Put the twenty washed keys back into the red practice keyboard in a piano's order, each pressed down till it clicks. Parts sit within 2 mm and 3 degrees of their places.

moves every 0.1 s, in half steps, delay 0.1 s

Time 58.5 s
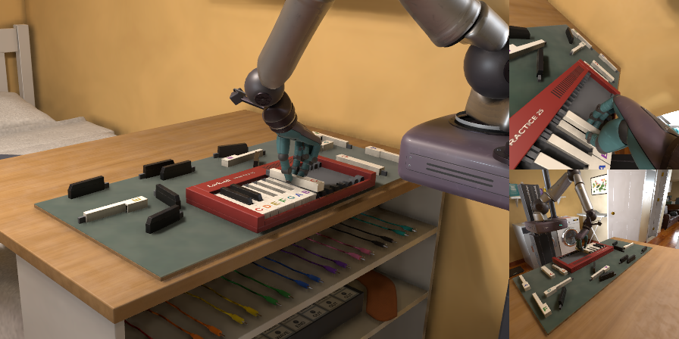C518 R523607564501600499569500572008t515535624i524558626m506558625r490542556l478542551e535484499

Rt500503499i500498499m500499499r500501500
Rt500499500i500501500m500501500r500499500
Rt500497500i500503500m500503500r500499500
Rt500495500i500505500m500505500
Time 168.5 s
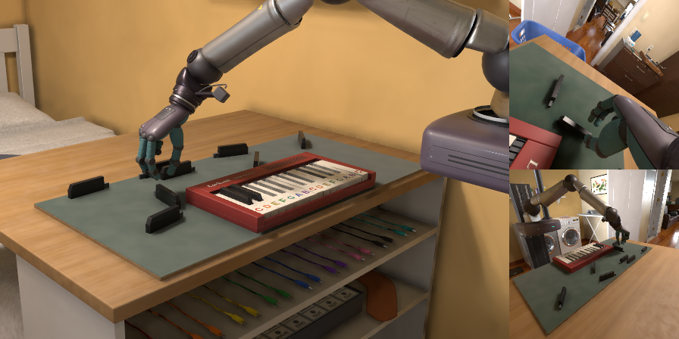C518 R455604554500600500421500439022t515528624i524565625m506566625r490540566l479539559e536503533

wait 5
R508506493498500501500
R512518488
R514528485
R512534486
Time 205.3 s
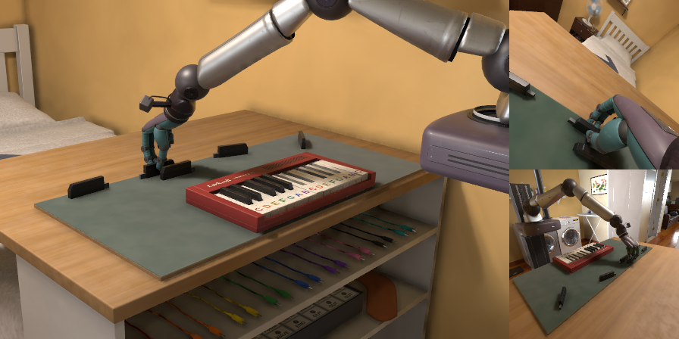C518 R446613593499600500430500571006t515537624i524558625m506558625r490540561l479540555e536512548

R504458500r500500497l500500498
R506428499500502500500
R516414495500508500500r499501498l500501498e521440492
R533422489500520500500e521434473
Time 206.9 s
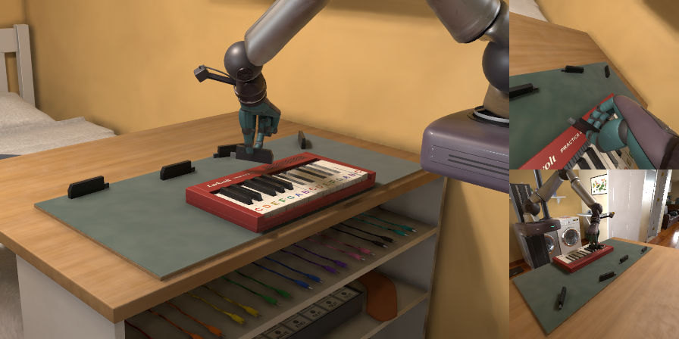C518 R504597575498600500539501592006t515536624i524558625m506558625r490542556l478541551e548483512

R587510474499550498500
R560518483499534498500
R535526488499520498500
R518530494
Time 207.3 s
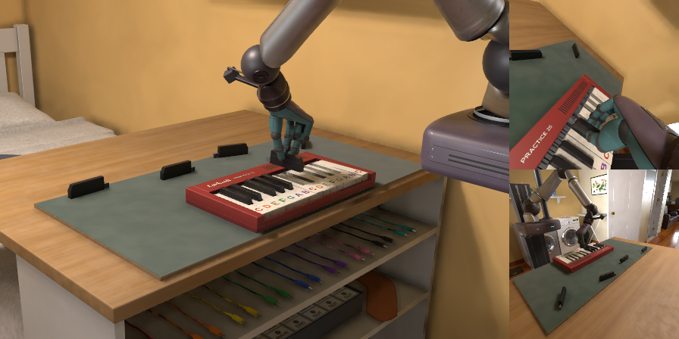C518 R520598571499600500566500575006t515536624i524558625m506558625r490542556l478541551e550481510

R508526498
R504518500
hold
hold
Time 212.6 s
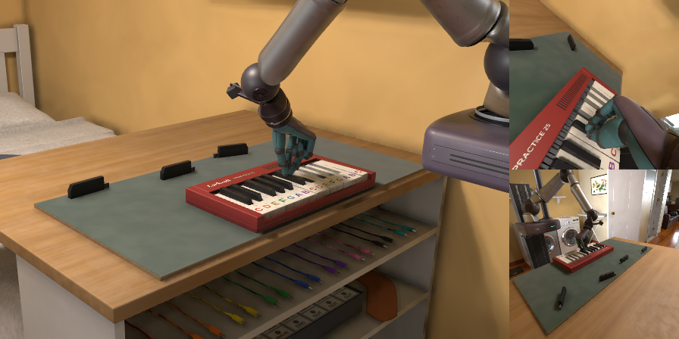C518 R521606570499600502570499572000t514540625i523547624m506548624r490541561l478540555e545487510

R501526495t502515494i499498499r500500497
R500516493m499497499r499501497l500501498
R500502496497498499500t502514495
R499480498497496499500t502508497i500502500m500502500r500500501l501500500
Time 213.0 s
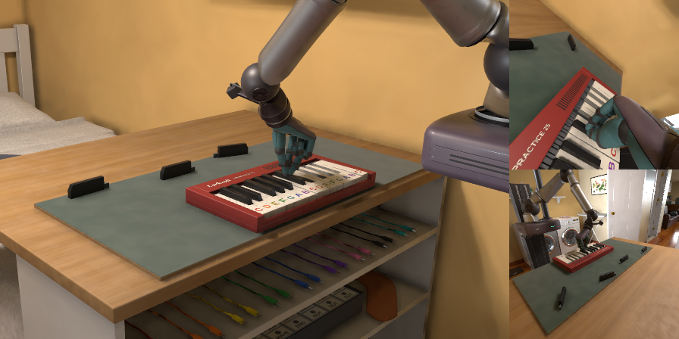C518 R521606570500600501569499572000t514541624i523548624m506548624r490542558l478541553e546487510

R496458509498492501500t501496500i501510501m501510501r500497503l500499502
R488452535500482500500t500487500i500510500m501516501r500499507l500499504
R478464560500468500500t500486501i502513501m500514501r500500505l500499503e509480530
R462484593500450500500i500509501r500500504
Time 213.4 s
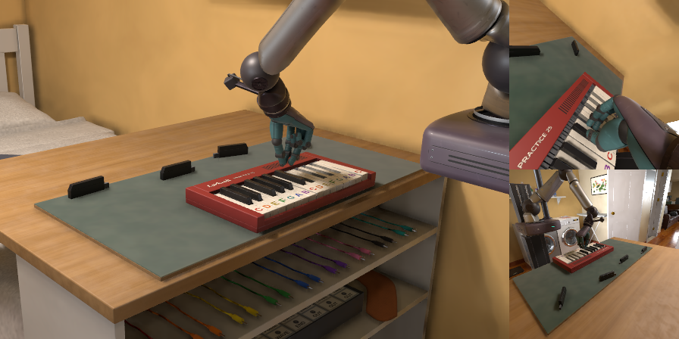C518 R519600573500600500564500577009t515535624i523558625m507560625r490540562l478540555e548484510

R449494617500436500500r500500502l500500502
R441498635500426500500r500500502
R437498645501422502500i500501500
R435498648501418502500l501500501
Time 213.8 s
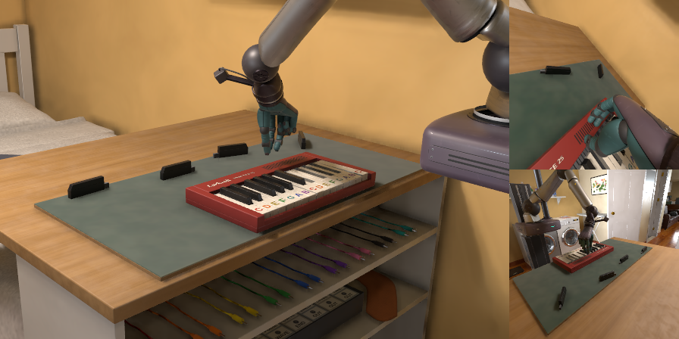C518 R510599592500600499533500595022t515528625i523565626m506566625r490540565l478540558e547484520

R435498648501418502500
R435498648501418502500
R437498645501420502500l500499501
R445498631502430503500
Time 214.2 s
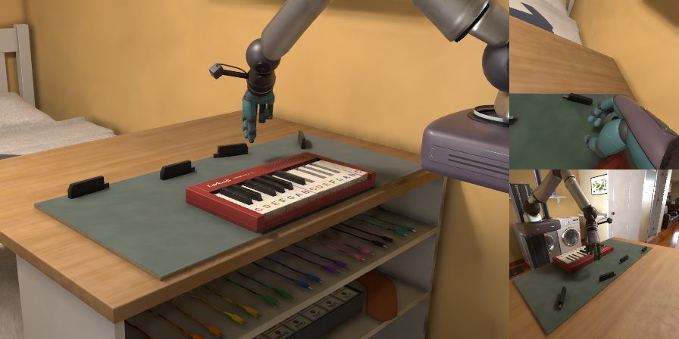C518 R498599617501600499486501599022t515528625i524565626m506566625r490540566l479540558e547486539

R455500611502442503500
R468506580502458503500
R481514551502472503500
R491518524
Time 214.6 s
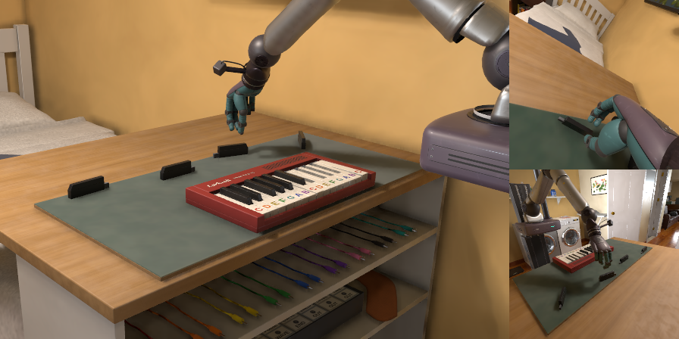C518 R491600635501600500455500589022t515528625i524565626m506566625r490540566l478539559e554490563

R496520509
R498516501
hold
R503506501
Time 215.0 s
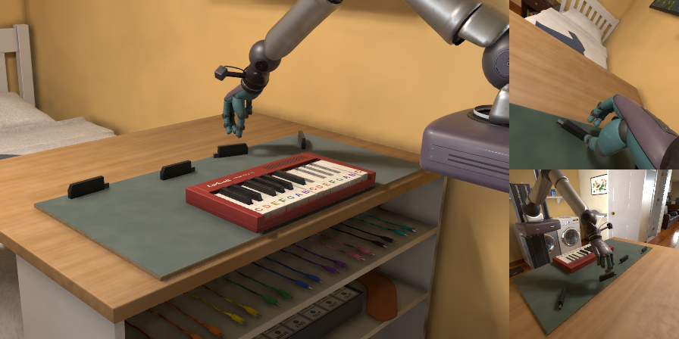C518 R490603637500600500452500587022t515528625i524565626m506566625r490540566l478539559e555493568

hold
hold
hold
hold
R497506495
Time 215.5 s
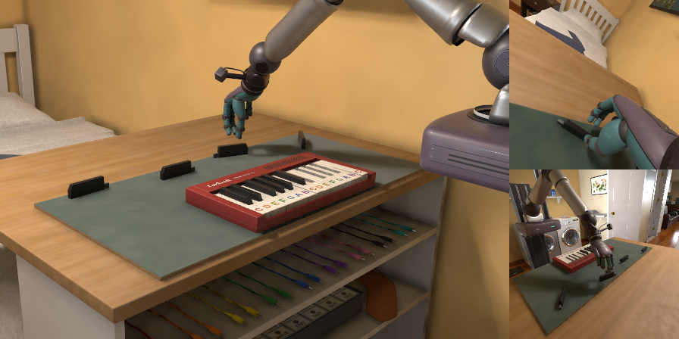C518 R490604637500600500452499588022t515528625i524565626m506566625r490540566l478539559e554494568

R489516490497500499500
R486528488
R488534491
R493534492
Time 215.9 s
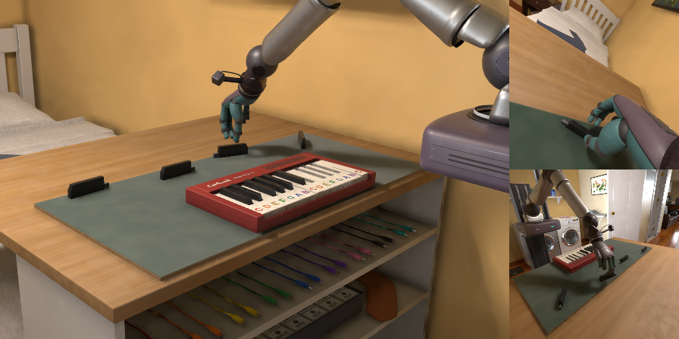C518 R488607635500600499452501588022t515528625i524565626m506566625r490540566l478539559e553496568

R497528495t500506500i500494500m500495500
R499518498
R503512501t500506500i500493500m500495500
Rt500505500i500493500m500495500
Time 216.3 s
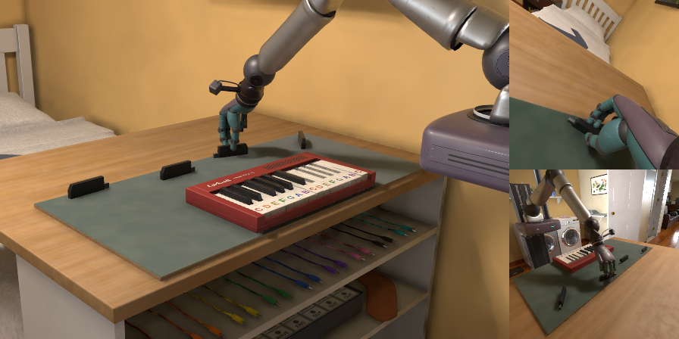C518 R487612635500600499452501588013t515533625i524560626m506561625r490540566l478539559e550500568

Rt500505500i500493500m500495500
Rt500501500i500498499m500495500
Rt500503499i499496498m500499499
Rt500509497i499494498m500498498r500500499
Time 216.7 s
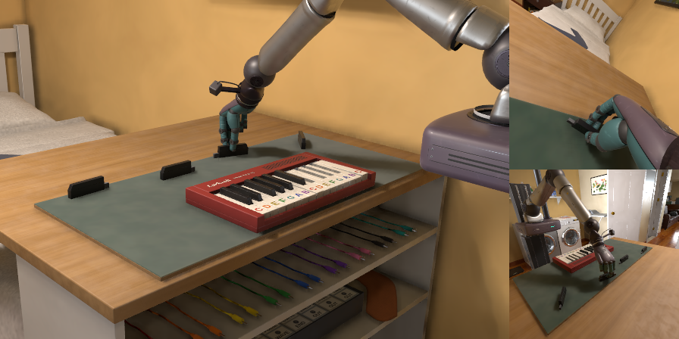C518 R487612635500600499452501588008t515534625i524557626m506557626r490540566l478539559e550500568

Rt501514496i499492498m500496498r500500497l501500498
Rt501516494i498491497m500494497
Rt501515495i498491497r500500497l501501497
Rr500500497
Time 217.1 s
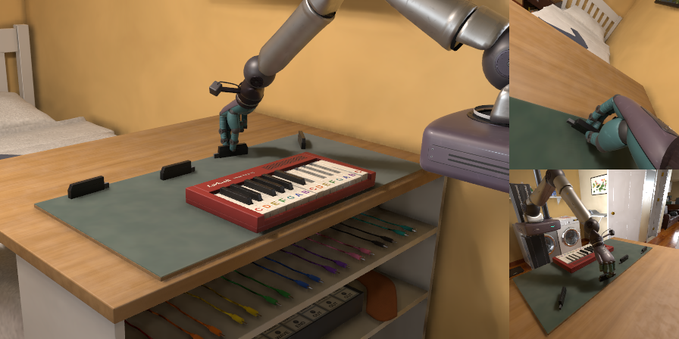C518 R487612635500600499452501588006t515536625i524556626m507557625r490540563l479539557e550500568

Rl501500498
R502492499t502515495r500500497l500500498
R502482499
R503456498r500501497l500500498
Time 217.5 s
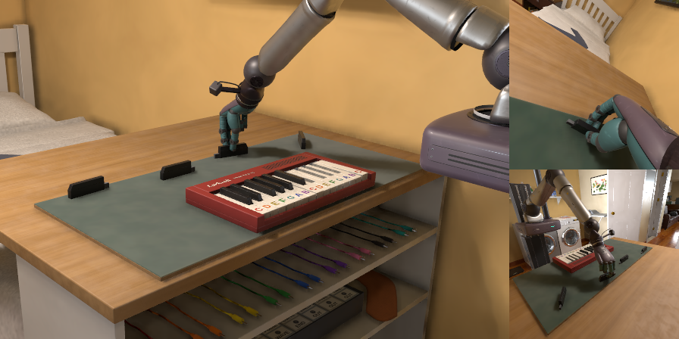C518 R487612635500600499452501588006t515536625i525556626m507557625r490540560l479540554e550500568

R505424497e530452499
R512412486500508500500r500501498l500501498e528440481
R524424467500520500500e513440452
R540450439500536500500e487448412
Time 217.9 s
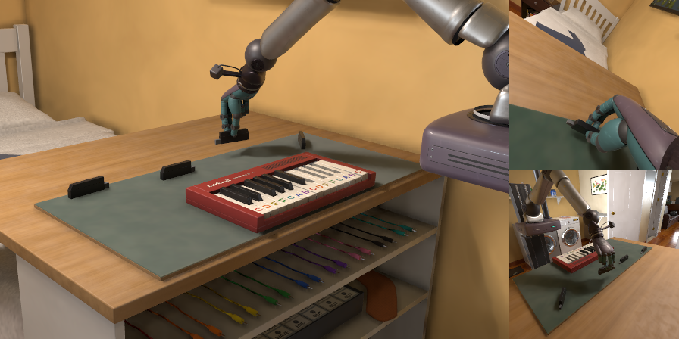C518 R488601633500600499454501589006t515536625i525556626m507557625r490541558l479541552e554493566

R560474409500554500500r499501499l500501499e470456376
R577488387500570500500
R587494373502580499500
R593496367502584499500t503515495r500501499
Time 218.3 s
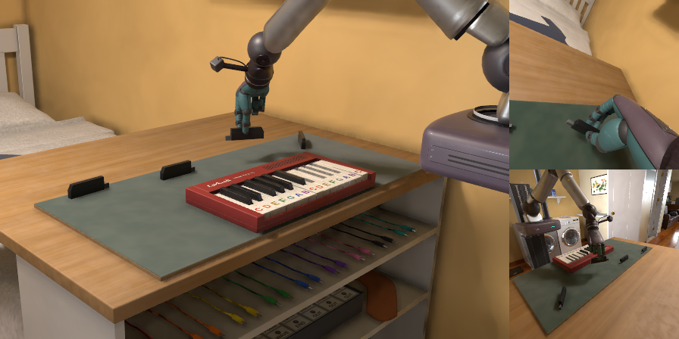C518 R498597618499600499483501599006t515536625i525556626m507557625r490542557l478542551e551485548

R595496362501586497500
R596498364501586497500
R594498365499584498500e511484414
R587500376499576498500e516486432
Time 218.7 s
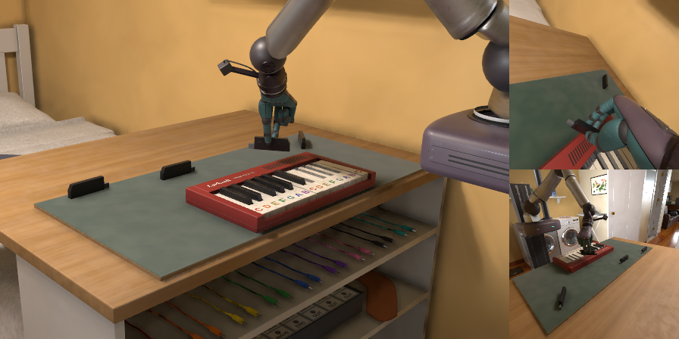C518 R513596595499600500532500595006t515536625i525556626m507557625r490543556l478542551e549481525

R574502393499566498500e514488450
R557510417499552498500e506498466
R540518441499536498500
R525526464499522498500
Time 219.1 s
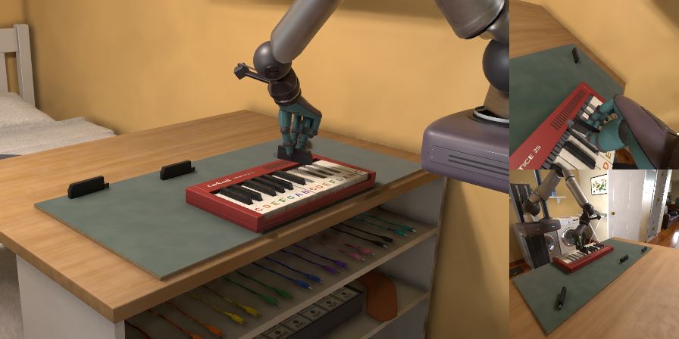C518 R524597578499600500564501577006t515536625i525556626m507557625r490543556l478542551e551479515

R515530482
R508526493
R503518498
R503510501
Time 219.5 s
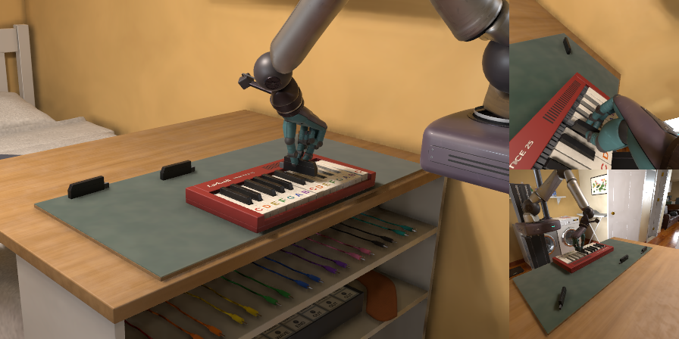C518 R527602575500600500569500572006t515536625i525556626m507557625r490543556l478542551e549481513

hold
hold
hold
R499498503499508498500
R496498505499514494500
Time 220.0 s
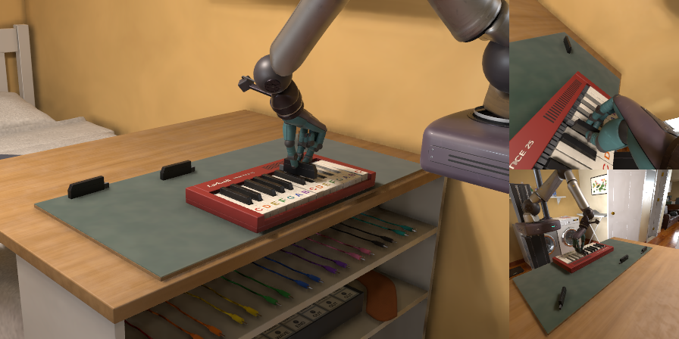C518 R527603575500600500569500572006t515536625i525556626m507557625r490543556l478542551e549482514

R496500505499514494500
R498500504499510494500
R500500504496506493500
R501500502492504491500
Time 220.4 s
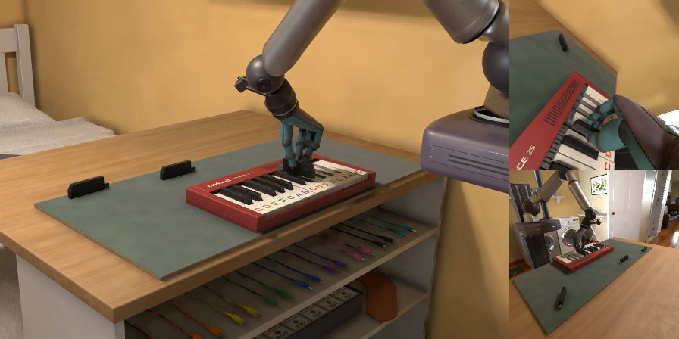C518 R526603576503600499574498567006t515536625i525556626m507557625r490543556l478542551e547484515

R499504503490502492500
R499506503490500492500
R502510503
R501512502
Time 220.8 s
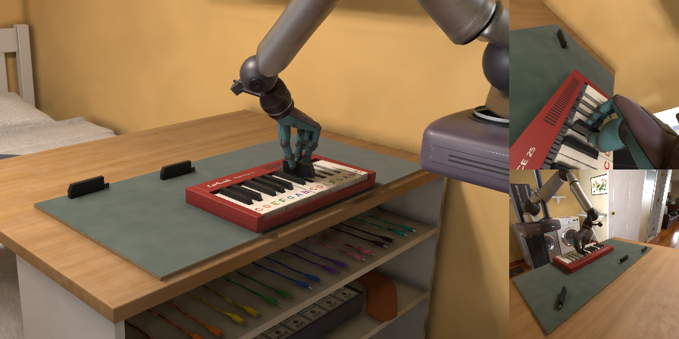C518 R526604576508600494575498566006t515536625i525556626m507557625r490543556l478542551e545486518

R501512502t504515495i497491497m499494498
R499508503
R501508502502500503500
R503510498507500508500
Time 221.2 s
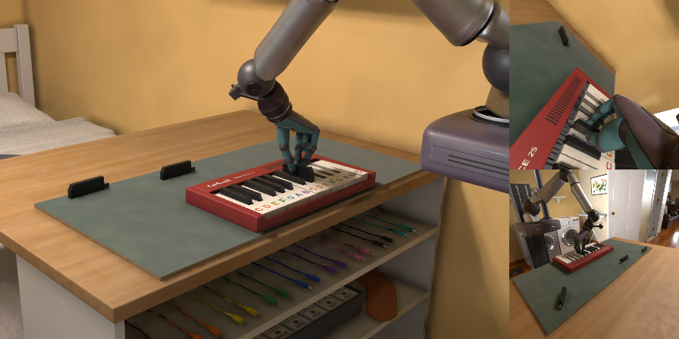C518 R525606576509599493575498567006t515536625i524556626m506557625r490543556l478542551e544488519

R507512496511500510500
R509512495512500512500t503511497i499493498m500496498
R507508496t501504499i500498499m500498499
Rt500499500i500501500m500501500
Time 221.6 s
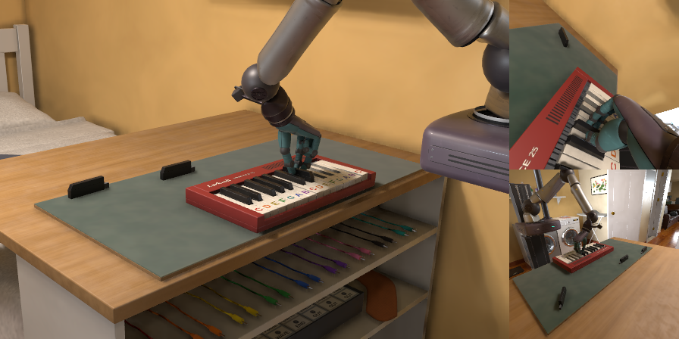C518 R525608576505600498575498567006t515536625i524556627m506557626r490543556l478542551e544488517

Rt500497500i500503500m500503500
Rt500495500i500505500m500505500
Rt500494500i500510500m500506500r500500503l501498502
Rt500494500i500508499m500503500r500499504l500499503
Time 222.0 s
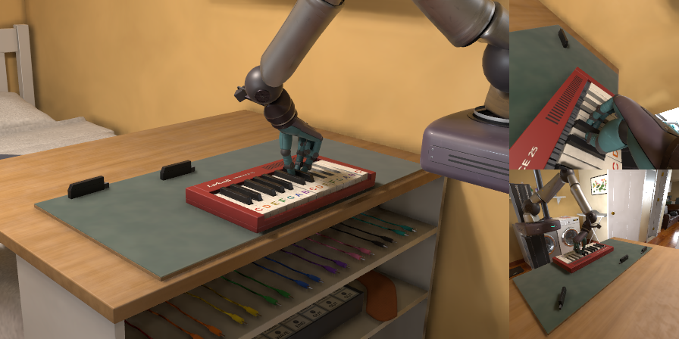C518 R526608576503600499575498567011t515533625i524558626m507560626r490543556l478542551e544488515

Rt500494500i499506499r500498507l501498506
Rt500494500i500501499r500499504
Rt500494501i500498500r500501503l500500503
Rt500493501i500497500r500500502l500500502
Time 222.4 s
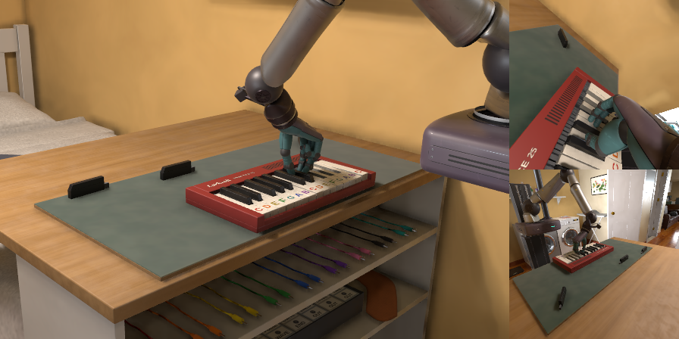C518 R526608576503600499575498566018t515532623i523566625m507564626r490541562l479539557e544488516

Rr500500502l500500502
Rt500493501
Rt499492502r500499501
Rr500499501
R499492498
R499476498t499492501r500500501
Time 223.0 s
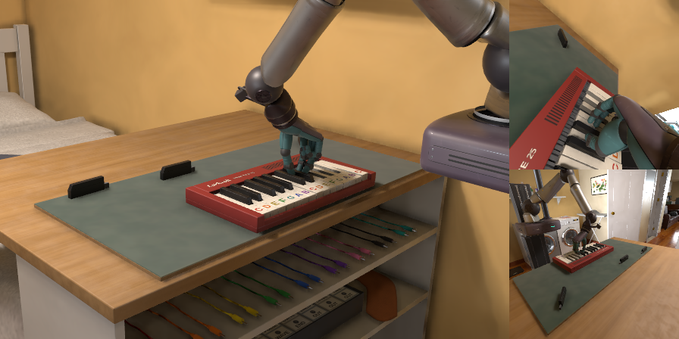C518 R526608576503600500575498566017t515531624i523563625m507564626r490540565l478539559e544488516

R498468497501498502500t500502501i500496500m500494500
R498470492502494503500t500504500
R498482489500490504500t500506500i500495500m500494500
R497492490500488504500t500507499i500495500m500494499
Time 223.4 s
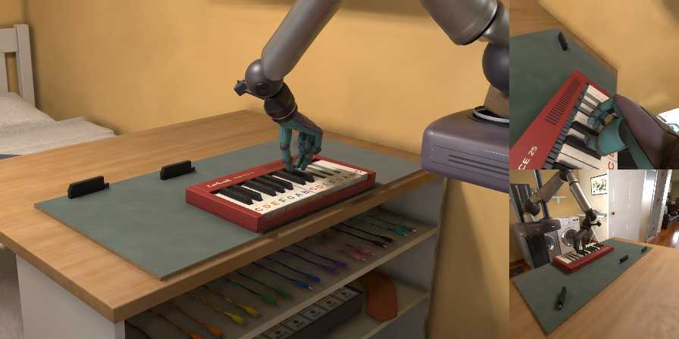C518 R525604575502600500574498567014t515531625i523561625m507559626r490540566l478540559e546485514

R498498492500490504500t500505500i500495500m500494500
R499506494t500505500i500495500m500494500
R501512497501496502500t500504500i500495500
R503520501t500505500i500495500
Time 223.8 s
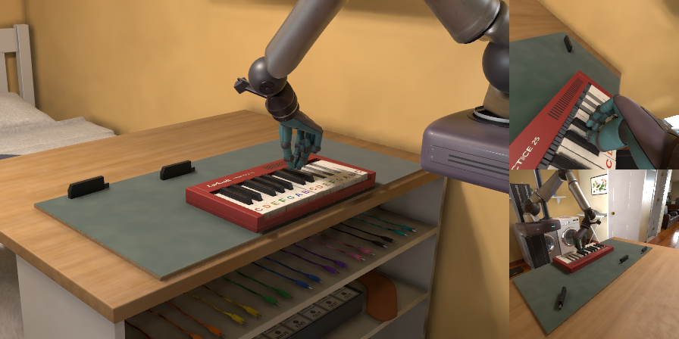C518 R524604574500600500570500572001t515537625i523555625m507552626r490540566l478540559e547484513

R505524501t500502500i500499500
R507528503t500505498i500498499m500498499r500500499
R505530501t500506498r500500497l501500498
R504528500
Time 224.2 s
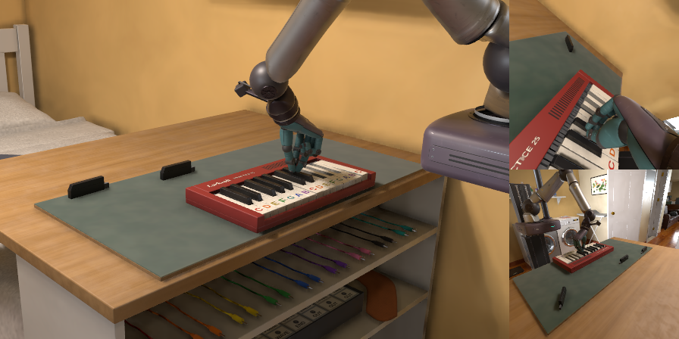C518 R525606575499600501569500572000t515539625i523549624m506548624r490540566l478540559e546485513

Rr500500497l500500497
Rt501507498m500502501r500501498
Rr500501498
Rl500501499
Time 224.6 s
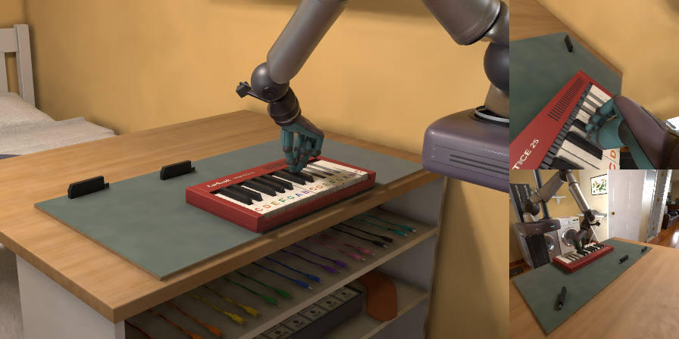C518 R525606575499600502569499572000t515538625i523547623m506546623r490541562l478540556e546486513

Rr500500499
R500514496
R500500496
R501476502497496499500t501502499i501506502m500505502r500500501l501499501
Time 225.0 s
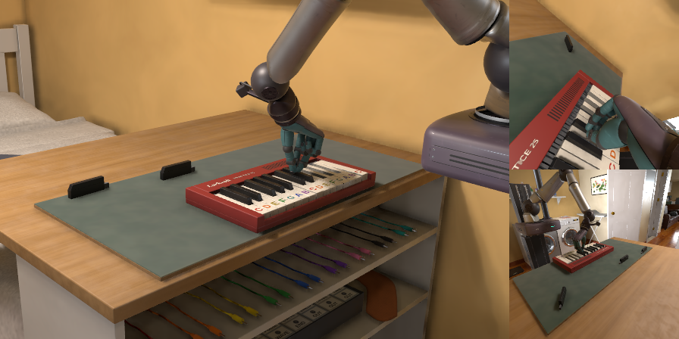C518 R525606575499600501569500572000t515539625i523547624m506548623r490541561l478540555e546486513

R503456512497490499500t500494500i501512502m500512502r500500502l500500502
R506452538500474500500t500488500i501512501m500513500l500500502
R512466563500454500500i500512500m500513500r500500502l500500502
R514484597500430500500r500500502
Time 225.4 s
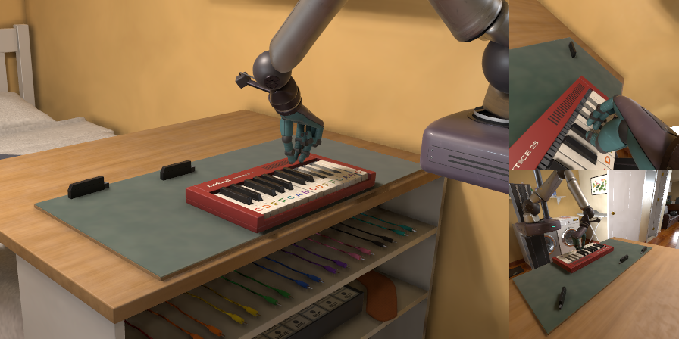C518 R525600578500600500563500578012t515533624i524560626m506560625r490541563l478540557e549482513

R514494622500412500500r500500502l500500501e512480558
R517498641500400500500r500500502l500500501
R518498648501394502500
R519498649501390502500r500499501
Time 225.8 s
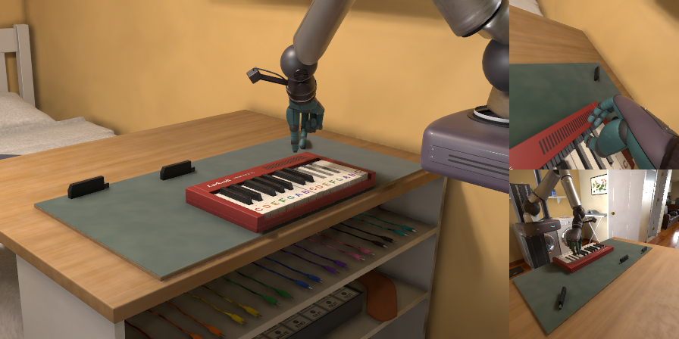C518 R527599599500600500517500599022t515528624i524565625m506566625r490541565l478540559e552478522

R519498649501388502500l501499501
R519498652501388502500e546506671
R518498655501388502500e557520678
R520498654501390502500e555542670
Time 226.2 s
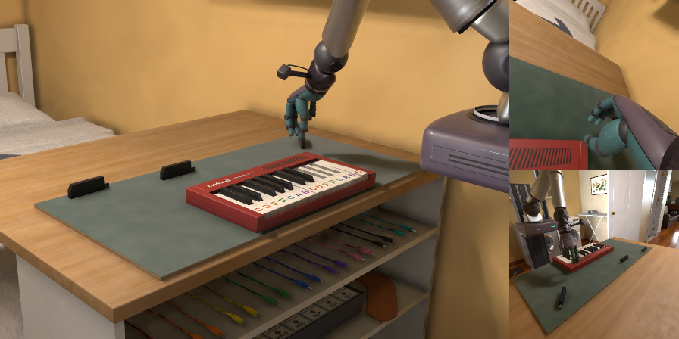C518 R529599624500600500454500589022t515528624i524565625m506566625r490540566l479539560e556477545

R520498651499390503500e546568659
R523498647499392503500
R525500643500396500500
R524502630500406500500
